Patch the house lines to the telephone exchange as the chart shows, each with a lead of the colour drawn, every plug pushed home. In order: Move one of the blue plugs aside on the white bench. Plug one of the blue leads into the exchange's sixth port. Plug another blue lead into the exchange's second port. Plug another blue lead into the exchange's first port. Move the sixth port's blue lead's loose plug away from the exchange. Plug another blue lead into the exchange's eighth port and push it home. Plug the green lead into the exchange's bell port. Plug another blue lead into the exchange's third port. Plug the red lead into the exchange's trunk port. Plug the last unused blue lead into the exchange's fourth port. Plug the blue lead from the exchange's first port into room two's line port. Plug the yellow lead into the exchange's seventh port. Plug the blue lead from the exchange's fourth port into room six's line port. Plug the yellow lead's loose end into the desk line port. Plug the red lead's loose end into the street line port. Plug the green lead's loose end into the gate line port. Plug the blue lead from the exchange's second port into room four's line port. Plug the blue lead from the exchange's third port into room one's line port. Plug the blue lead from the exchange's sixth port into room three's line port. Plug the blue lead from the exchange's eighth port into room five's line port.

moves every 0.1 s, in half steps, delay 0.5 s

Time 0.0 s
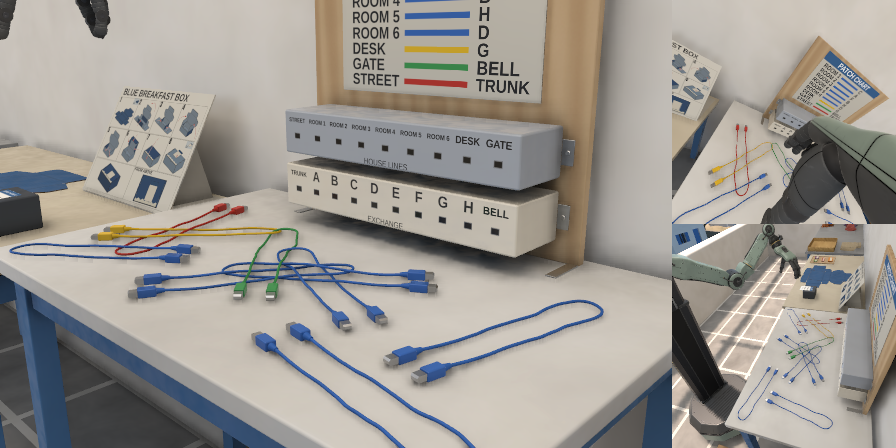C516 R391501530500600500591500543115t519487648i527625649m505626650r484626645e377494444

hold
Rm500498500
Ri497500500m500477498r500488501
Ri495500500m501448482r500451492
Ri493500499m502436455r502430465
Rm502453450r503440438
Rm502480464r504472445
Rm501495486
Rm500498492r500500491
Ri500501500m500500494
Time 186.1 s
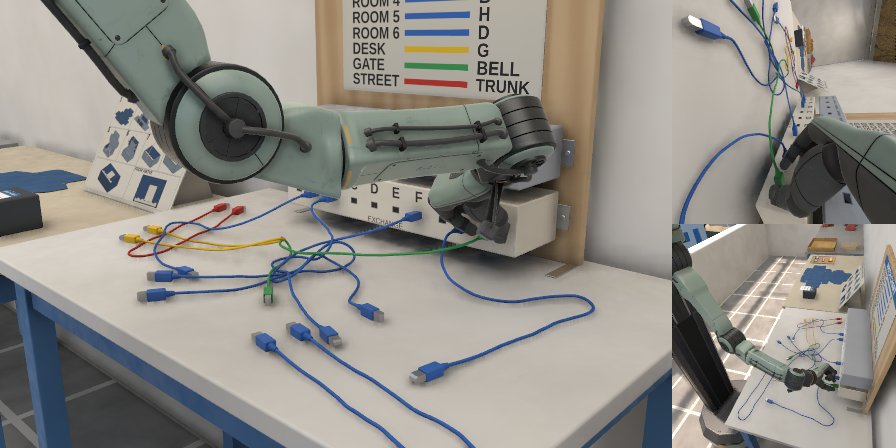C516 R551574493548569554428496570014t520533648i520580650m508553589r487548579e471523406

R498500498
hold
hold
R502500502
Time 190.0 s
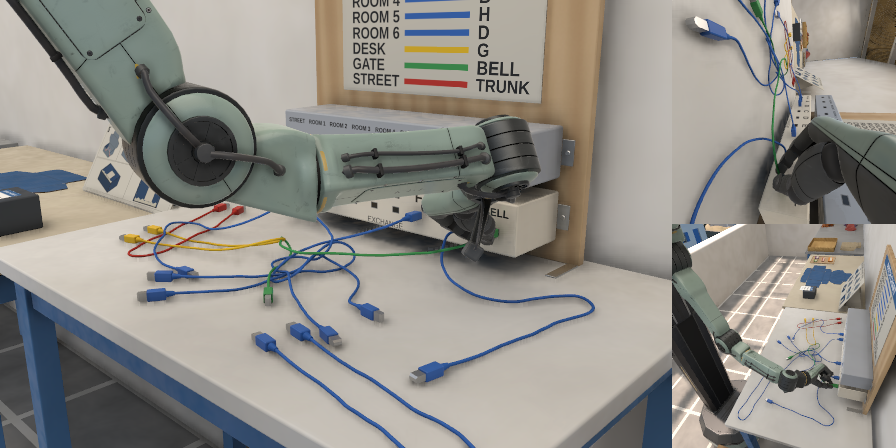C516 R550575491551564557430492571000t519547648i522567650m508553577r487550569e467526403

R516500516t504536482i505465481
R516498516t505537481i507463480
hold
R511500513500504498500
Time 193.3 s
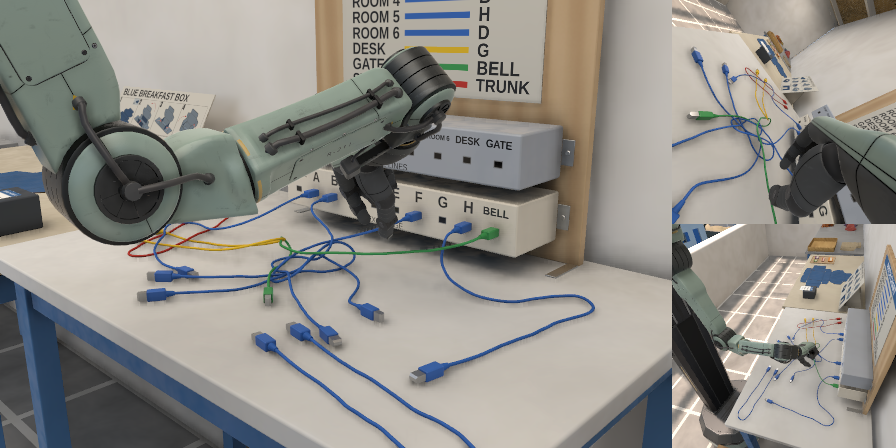C516 R506569488513595528449482584015t519532649i520580650m508552589r487548580e448534401

R394524493471516547500
R398524491473514545500
R410520491478512540500
R431516491485508533500
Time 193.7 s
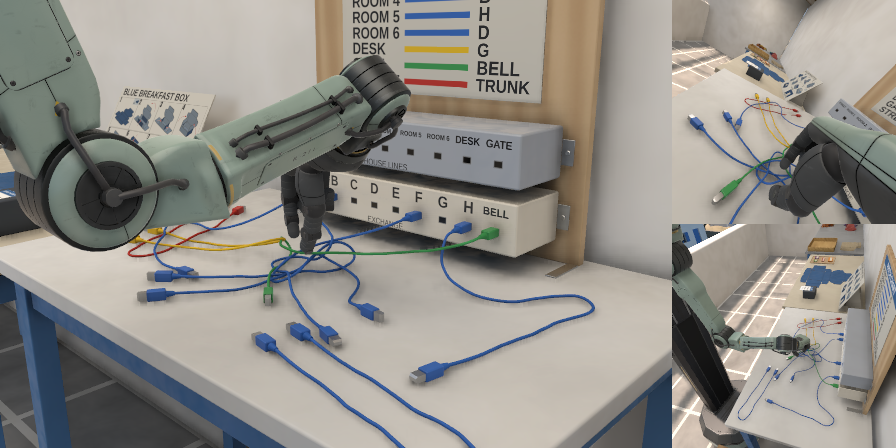C516 R480574487480598507464485592015t519532649i520580650m508552589r487548580e442535401

R454512495490506523500
R478506498
hold
hold
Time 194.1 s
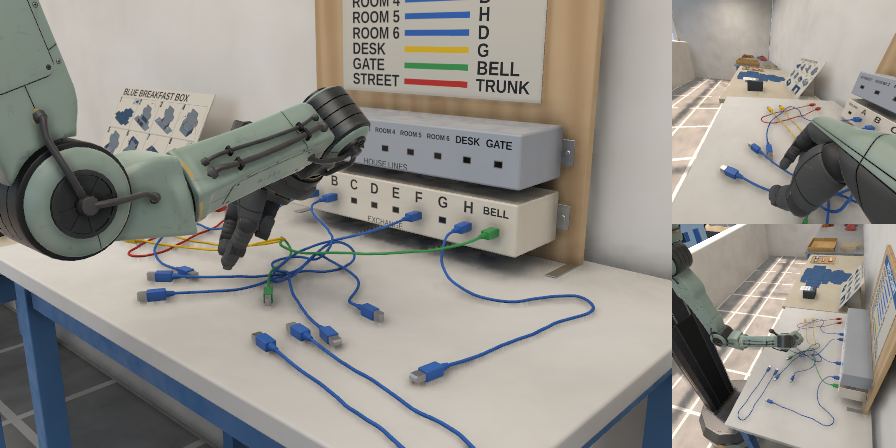C516 R458578485451587492477496597015t519532649i520580650m508552589r487548580e438537399

R500500500
R498502500
R488506497500502500500
R477514492
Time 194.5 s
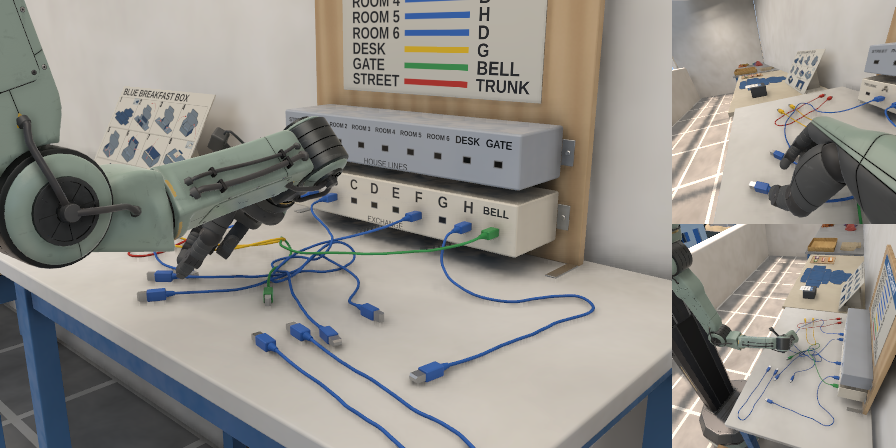C516 R446580483437576487482502598015t519532649i520580650m508552589r487548580e435537397

R469520489500504500500
R469522489
R477522492500502500500
R484524494
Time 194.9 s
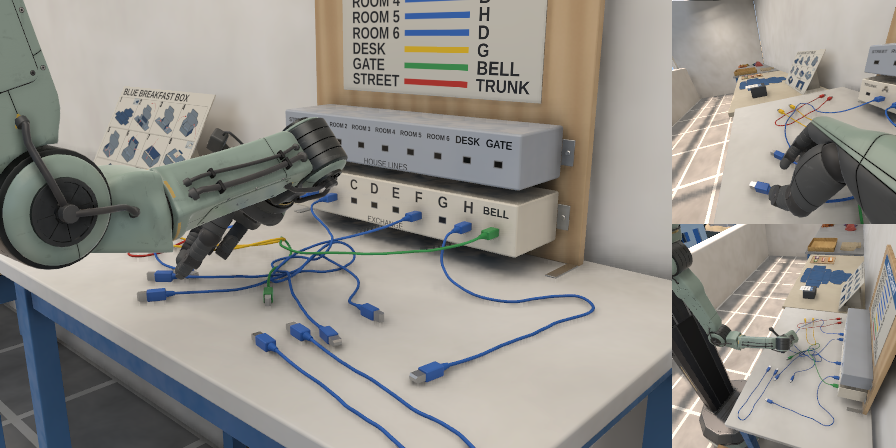C516 R446580483437576488482501598015t519532649i520580650m508552589r487548580e435538397

R492524497500502500500
R498524500
R500514500
hold
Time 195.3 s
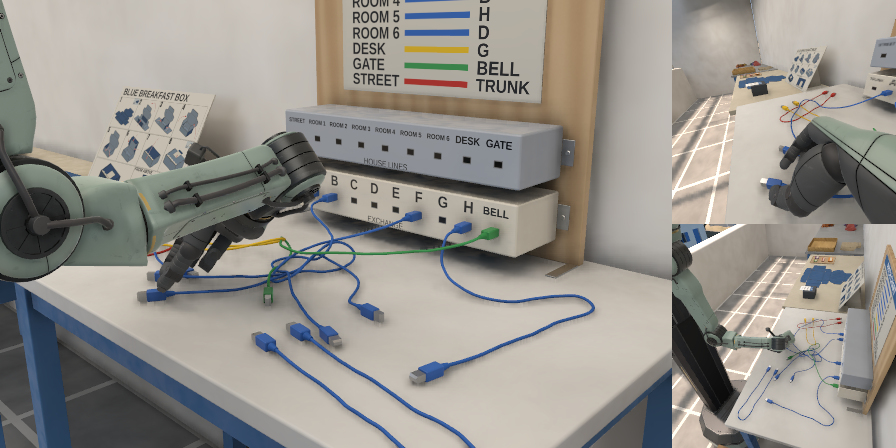C516 R439585481436576489484501599015t519532649i520580650m508552589r487548580e429539392

hold
Rt499503500i500497500
Rt499505500i500496500
R498508498i500495500
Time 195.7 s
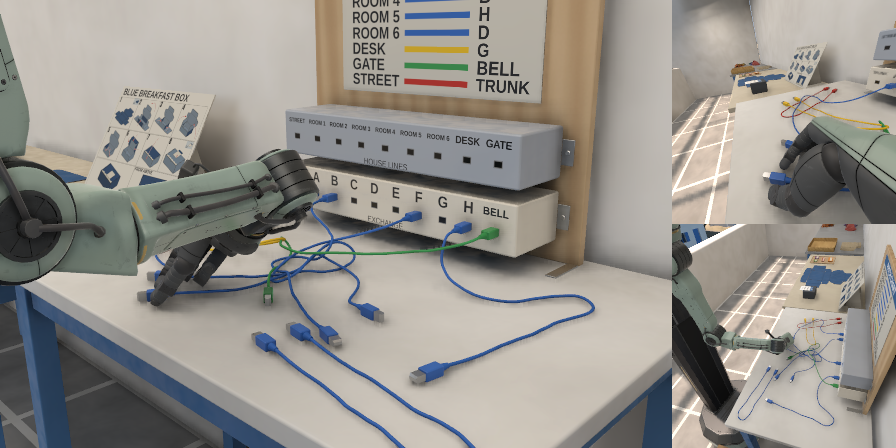C516 R438589481436576489485501599015t521532649i521580650m508552589r487548580e429539391

Rt498505500i500494500
Rt498505500i500494500
Rt498505500i500493500
Rt498506499i500492499
Rt498506499i500491499
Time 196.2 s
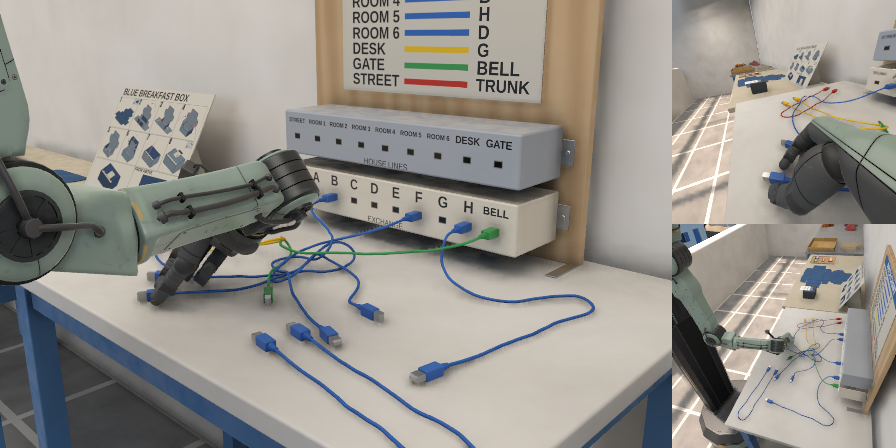C516 R438589481436576490485501599012t521534649i521579650m508552589r487548580e429539391

Rt498506499i500491499
Rt498502500i500497500
R498508498t499505498i501493497m500500499r500500499
Rt499511496i502488495m500500496r500500496
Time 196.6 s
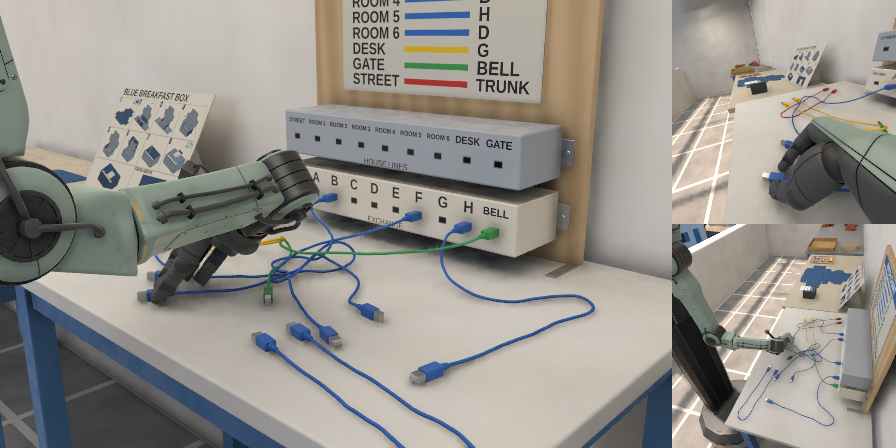C516 R438589481436576490485501599005t521539649i521574651m508552589r487548580e429539391

Rt500515495i503483494
Ri502485495m500500496r500500496
Rm500500496r500500497
Ri502486495m500500496r500500497
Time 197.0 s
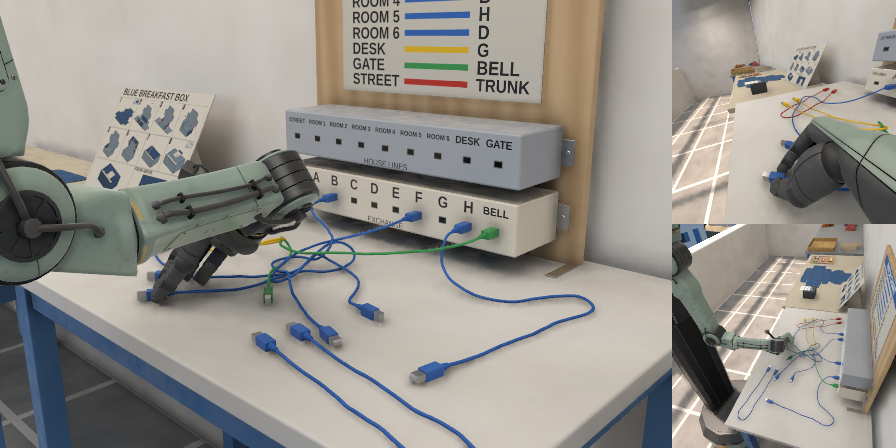C516 R438589481436576490485501599001t521541649i521570651m508552589r487548580e429539391

Rm500500496r500500497
Rm500500496r500501497
hold
R498494498m500500497r500501497
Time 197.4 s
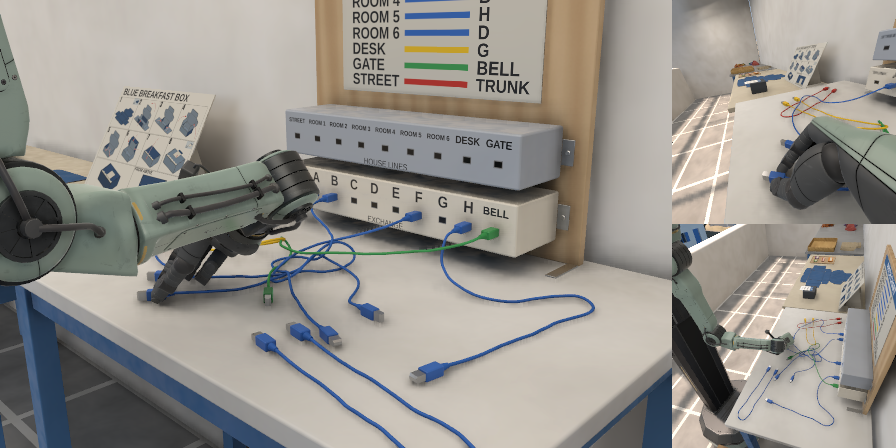C516 R438589481436576490485501599000t522542649i522568650m508553584r487548575e429539391

R500472500500500500500m500501497r500501497
R502452502500502502500t500513496i502488496
R502446504498504502500t500508498i501493498m500501498r500501498
R503444506494508501500t500507498r500502499
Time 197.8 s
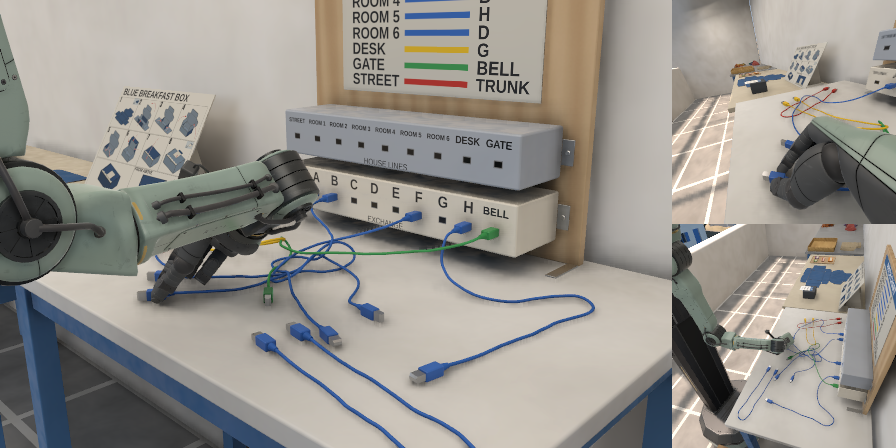C516 R438589481436576490485501599000t522542649i522568650m508553580r487549572e429539391

R507444513488514503500t501509497i502491497
R512440521481524508500t501511497i502490497
R517432532474536513500t501512496i502488496
R522428536470542519500t502515496i502486495
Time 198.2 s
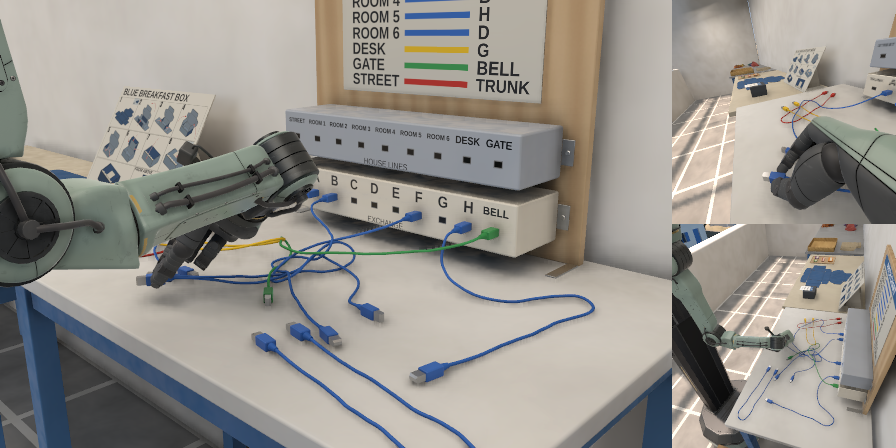C516 R438581481436576490487502599001t520542649i522569650m508554576r487550568e428539391

R526426541471546523500t502515495i502485494
R528426541473550525500
R532430543475552528500
R533436546475554530500
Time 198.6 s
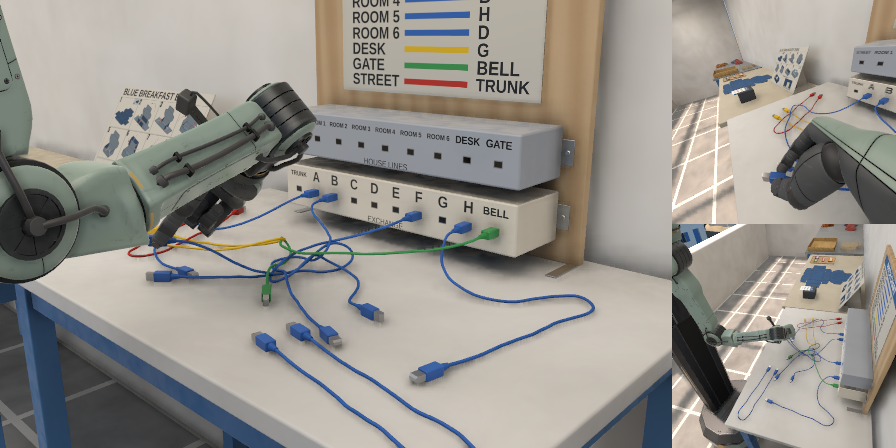C516 R441567486430571492505516599001t520542648i522569650m508554576r487552568e430539393

R537448546477556532500
R541458547476558534500
R544472545478558534500
R546482545480558534500
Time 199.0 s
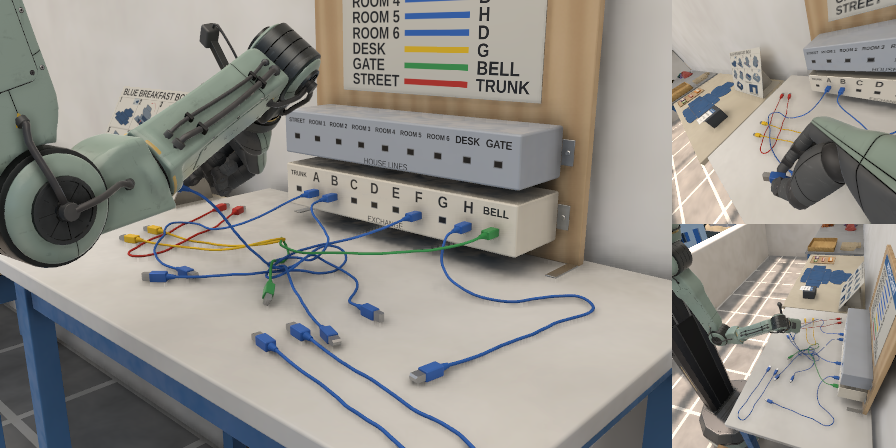C516 R446550496418557507535540585000t520542648i522569650m508554576r487552568e435537399

R548494541482558534500
R550502539484560537500
R552514538486560537500
R553522536486558537500
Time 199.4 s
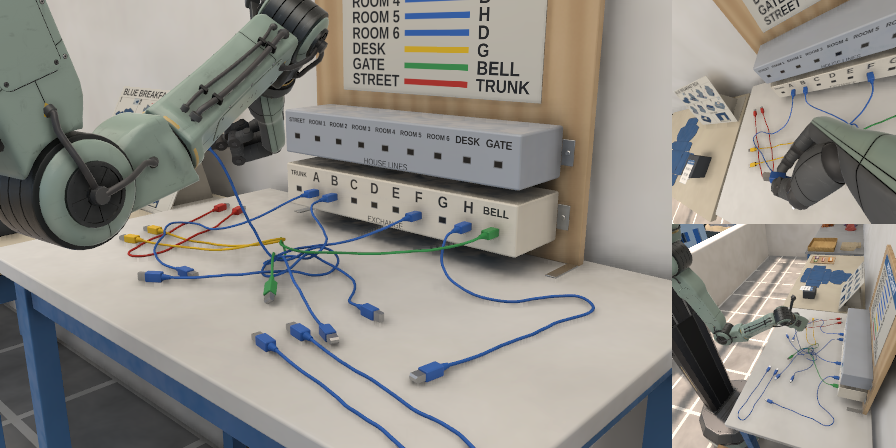C516 R454540506415541532552561560000t520542648i522569650m508554576r487552568e438536404

R553536532488558539500
R553550530492560539500
R556566526494560538500
R556574524494558538500
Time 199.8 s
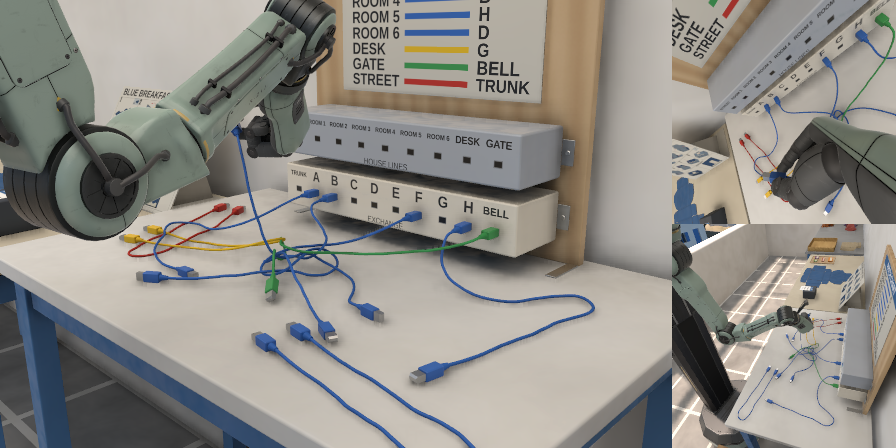C516 R465539517427525563551582526000t520542648i522569650m508554576r487552568e441535407

R552574523496552536500
R546570523501544528500t503515495i502486495
R540562522502532518500
R534552522501518512500
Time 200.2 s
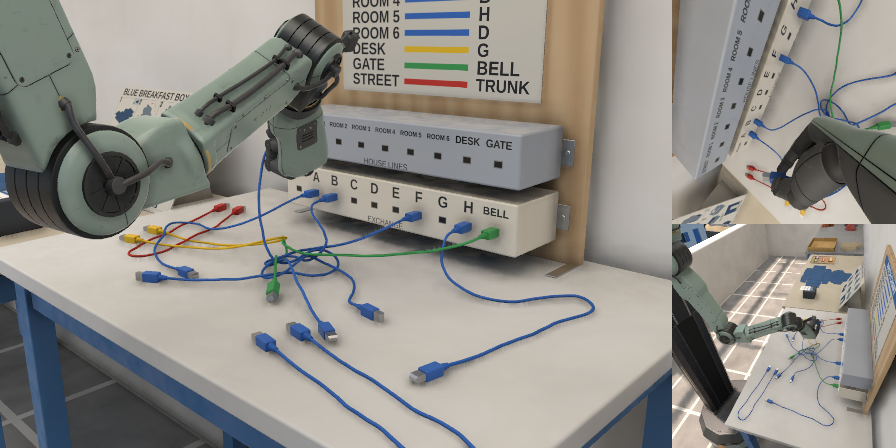C516 R478547525455513588529596500000t520542648i522569650m508554576r487552568e441534407

R532548525499508506500
R531546527
R530540525
R522532520
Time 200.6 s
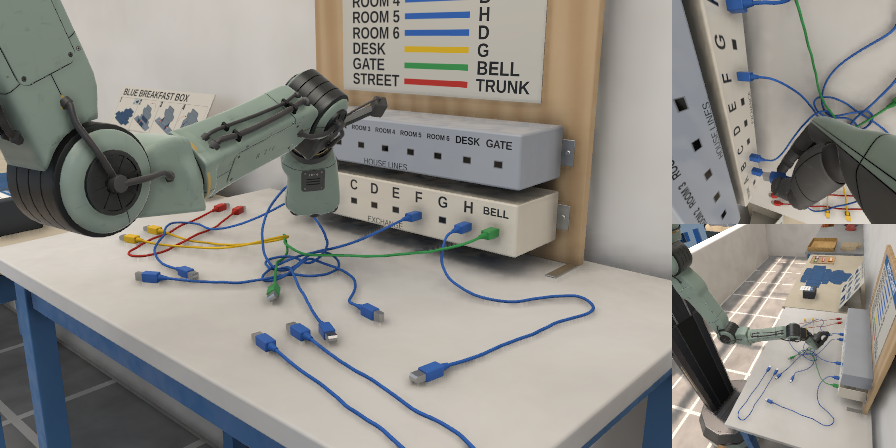C516 R492564532488507599502600494000t521542648i522569650m508554576r487552568e441534408

R511518511t500514496i503485495
R504506502
Rt500512496i502487495
R500498500498502500500t500508498i501491497
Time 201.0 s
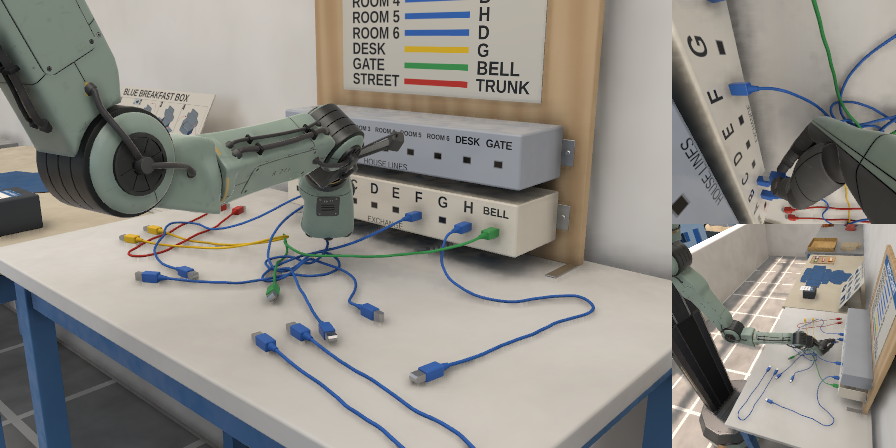C516 R499574538491506599499600494000t521542648i522569650m508554576r487552568e447530415

Rt500507498i501493498
Rt500507498
Ri501492498m500500501
Rr500499501
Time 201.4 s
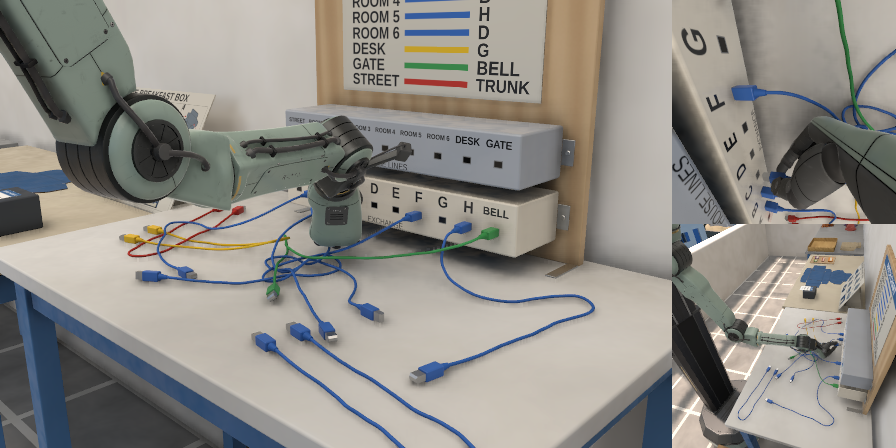C516 R500576540491506599499600493000t520542649i522568650m508554576r487552568e449529417

hold
hold
hold
hold
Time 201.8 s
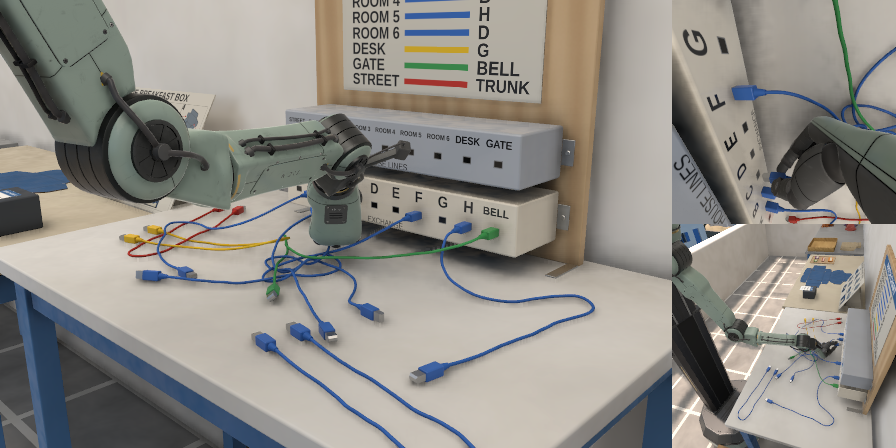C516 R500576540492507599499600493001t520542649i522569650m508554576r487552568e448529417

hold
hold
hold
R502498498495500506500
